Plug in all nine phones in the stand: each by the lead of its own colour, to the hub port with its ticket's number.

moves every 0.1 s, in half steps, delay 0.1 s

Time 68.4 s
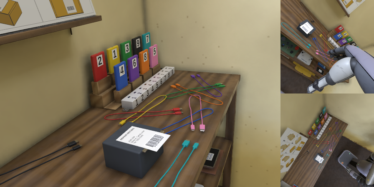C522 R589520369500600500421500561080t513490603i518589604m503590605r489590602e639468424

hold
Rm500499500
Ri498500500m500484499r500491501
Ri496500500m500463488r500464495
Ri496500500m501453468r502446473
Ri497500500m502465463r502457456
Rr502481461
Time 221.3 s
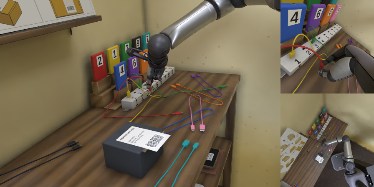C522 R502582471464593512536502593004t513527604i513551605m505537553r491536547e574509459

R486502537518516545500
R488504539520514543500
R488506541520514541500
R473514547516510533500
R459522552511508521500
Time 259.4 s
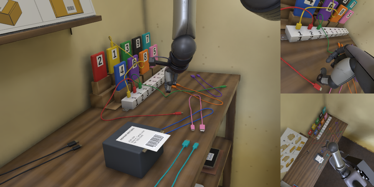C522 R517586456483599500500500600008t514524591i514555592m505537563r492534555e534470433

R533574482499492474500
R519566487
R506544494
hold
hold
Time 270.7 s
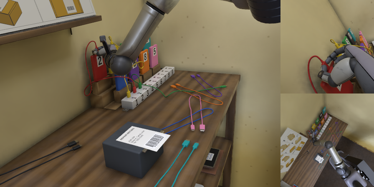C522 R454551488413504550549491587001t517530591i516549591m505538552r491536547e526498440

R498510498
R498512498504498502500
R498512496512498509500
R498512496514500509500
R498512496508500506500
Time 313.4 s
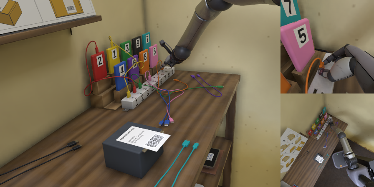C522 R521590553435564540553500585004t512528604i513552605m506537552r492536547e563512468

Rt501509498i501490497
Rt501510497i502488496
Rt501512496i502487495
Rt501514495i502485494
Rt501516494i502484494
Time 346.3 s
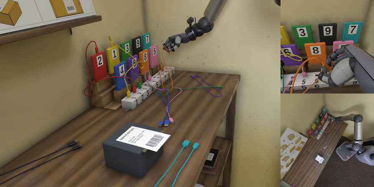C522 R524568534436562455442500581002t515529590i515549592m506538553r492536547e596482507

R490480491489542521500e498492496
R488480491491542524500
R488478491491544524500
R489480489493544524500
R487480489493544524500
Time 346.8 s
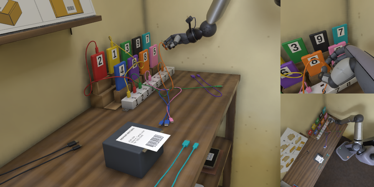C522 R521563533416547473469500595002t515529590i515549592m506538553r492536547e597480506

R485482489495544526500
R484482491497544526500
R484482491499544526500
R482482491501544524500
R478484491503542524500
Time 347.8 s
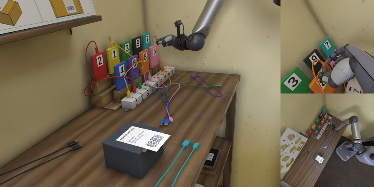C522 R512556533405514529529500596002t515529590i515549592m506538553r492536547e589492508

R449508513509532519500
R435514523505522512500
R432520528
R440518527
R461512518
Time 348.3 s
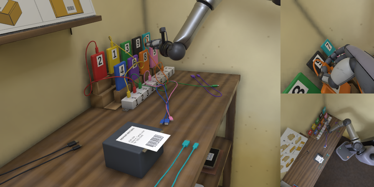C522 R501559538411503546546500589002t515529590i515549592m506538553r492536547e576503505

hold
hold
hold
hold
hold
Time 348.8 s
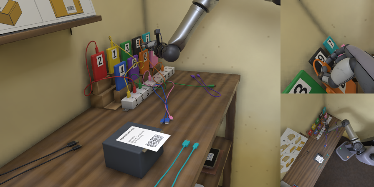C522 R497560540411503546546500589002t515529590i515549592m506538553r492536547e572505504

hold
hold
hold
hold
hold
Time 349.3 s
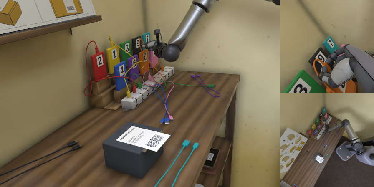C522 R497560539411503546546500589002t515529590i515549592m506538553r492536547e572505504

hold
R500500498504498502500
R500502498506496504500
R498504498
R498504498
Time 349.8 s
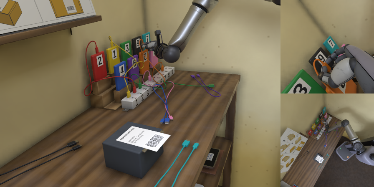C522 R497560539411501545545499589002t515529590i515549592m506538553r492536547e571505503

R500504498
R502504498
R502504498
R500504498
hold
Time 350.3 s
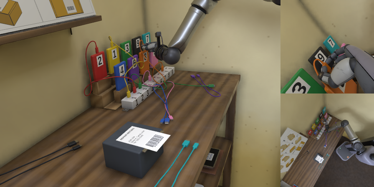C522 R497561540411500545545499589002t515529590i515549592m506538553r492536547e570506503

R500502496
R500502496
hold
hold
R500502498502500500500t502517491i504484490
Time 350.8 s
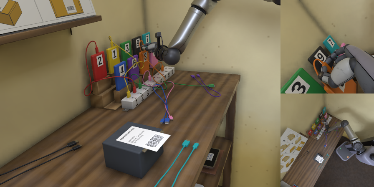C522 R497562539411500545545499589002t515529590i515549592m506538553r492536547e569506502

Rt503522486i505480485
R498506498504500498500t503522485i505479484
R498508498504502496500t503522485
R498510496506502494500
R498512496504500494500t502523484
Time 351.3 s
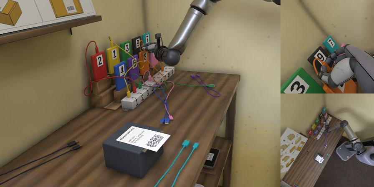C522 R497562540411500545545497589002t517529591i515549592m506538553r492536547e568506502

hold
hold
R498508496500500498500
hold
R498506496
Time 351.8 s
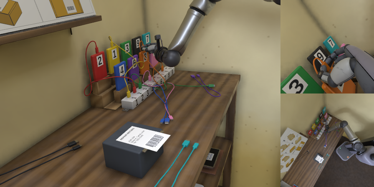C522 R497563539411501545545494589001t517529591i515549592m506538553r492536547e567507501

hold
hold
hold
hold
hold
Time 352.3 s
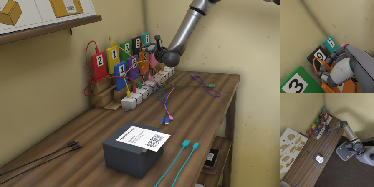C522 R497563539411501545545494589001t518530591i515549592m506538553r492536547e567507501

hold
hold
R498506496502502500500
R498510496504504500500
R498512496506504500500
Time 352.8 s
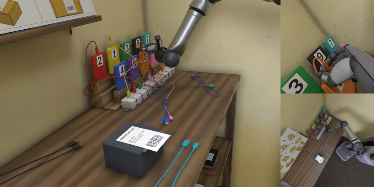C522 R497563539411500546546493589001t518530591i515549592m506538553r492536547e567507501

R498516496506504500500
R498512496508504502500
R498512496510502503500
R498512496508500502500
hold
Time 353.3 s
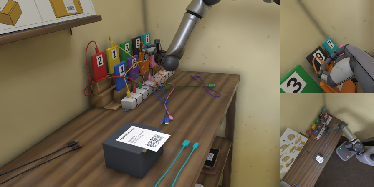C522 R497564539412496548548489587001t519530591i515549592m506538553r492536547e562509498

R498510498494500496500
R498508498487500489500
R498506498487500489500
R498506498490500491500
R498506498500500498500
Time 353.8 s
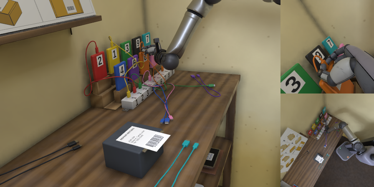C522 R497565539412501548548491587000t519531590i515549592m506538553r492536547e564508499

R498506496506500502500
R498506496506498504500
hold
hold
hold
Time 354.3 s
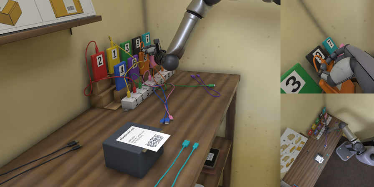C522 R497565539412499548548490587000t519532590i515549592m506538553r492536547e563509498

R498508498496502496500
R498508498493506490500
R496508498491508485500
R496508498489506485500
R496510498491504489500
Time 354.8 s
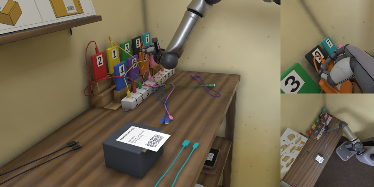C522 R497565539414505551550490586000t520532589i515549592m506538553r492536547e564508499

R498510498494502494500
hold
hold
hold
hold
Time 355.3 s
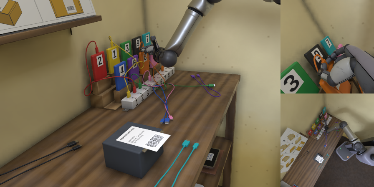C522 R497565539415509552551490585000t520532589i515549592m506538553r492536547e565508500

hold
hold
hold
hold
R498510498496502496500
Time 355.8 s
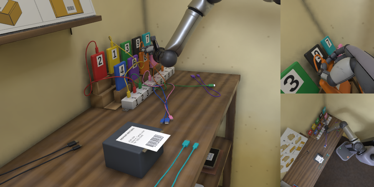C522 R497565539415509552551490585000t520532589i515549592m506538553r492536547e565508500

R496512498492506492500
R496512498491508487500
R496514498489508487500
R496512498489506487500t498520487i505478483
R498512498489504489500
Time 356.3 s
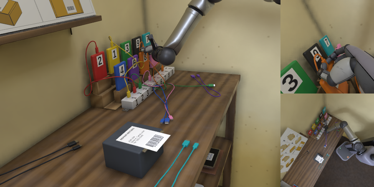C522 R497566540418516555554491584000t520532589i515549592m506538553r492536547e566507501

R498512500
hold
R498514498504500502500
R498514498512500509500
R498514498512498509500
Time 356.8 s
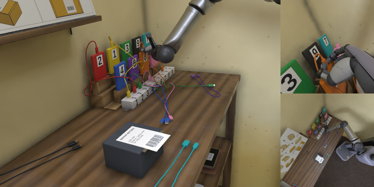C522 R497566540419520556555491583000t520532588i515549592m506538553r492536547e567507501

hold
R498512500498500500500
R498510500492500496500
R498510500492500494500
hold
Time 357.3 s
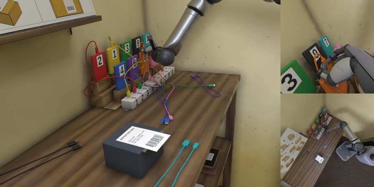C522 R497566540419516556555491583000t520533588i515549592m506538553r492536547e565508500

hold
hold
hold
hold
hold
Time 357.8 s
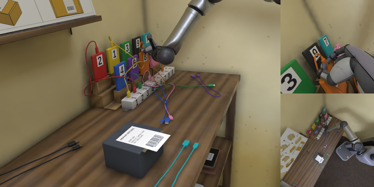C522 R497566540419518556555491583000t521533588i515549592m506538553r492536547e566508501

hold
hold
hold
hold
hold
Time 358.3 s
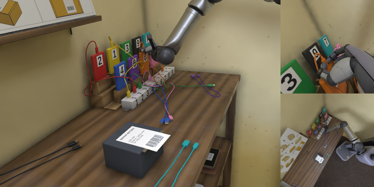C522 R497566540419518556555491583000t521533588i515549592m506538553r492536547e566508501

hold
R498510498t499519488
R498504498t499516490i504480486m500499501
R500498496t497506497i502490494m500499504r500499504
R500496496t496494501i500502498m500499507r500498506
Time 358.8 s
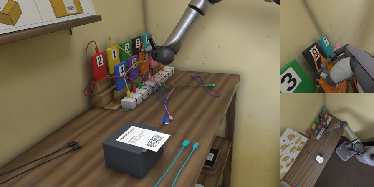C522 R497566540419519556555491583000t521532588i515549592m506538553r492536547e566508501

R502496496t495491502i499506499m499501506r500499505
R511496491t494491502i499507499m499500505r500499505
R523492485t494495502i499503500m500500504
R539484476t493497501i499499500
R552478467t493498501
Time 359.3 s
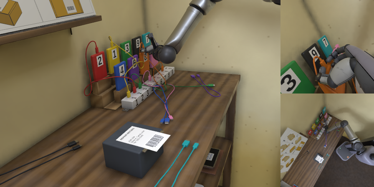C522 R499565538419519556555491583009t517524590i515555591m505537562r492534555e569507502

R561474445498498496500i500498500
R562478423493496490500t500501500
R545490402485492479500t503502499
R524504389481490473500
R502518384478488467500
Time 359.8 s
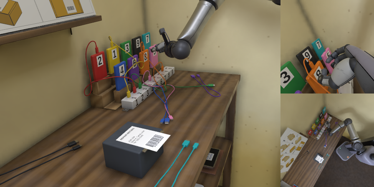C522 R510562525419528552552492585008t513524591i515553591m505537563r492534555e578503506

R492526383476486465500t501501500
R488528385476486463500
R490528389478486463500
R492528393478488461500
R494528398480488461500
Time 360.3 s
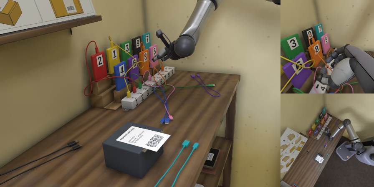C522 R509568502426555539542494590007t514525590i515553591m505537563r492534555e575504505

R496528398480488461500
R500530398480488461500
R501530400480488459500
R505530400482488459500
R507532400482488459500
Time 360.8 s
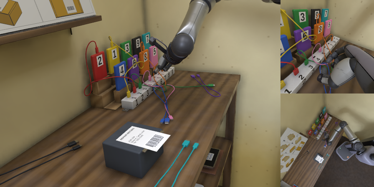C522 R509575481442578524533496594007t514525590i515553591m505537563r492534555e566507500

R509532400484488459500
R513534401484488459500
R515536401486488459500
R519538399486488457500
R520542397486490457500
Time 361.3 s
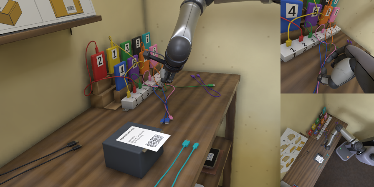C522 R512583461466593511524498597007t514525590i515553591m505537563r492534555e554509491

R522546395488490457500
R524550395490490457500
R523556403492490464500
R521562417494492470500e462528422
R515562445495494480500
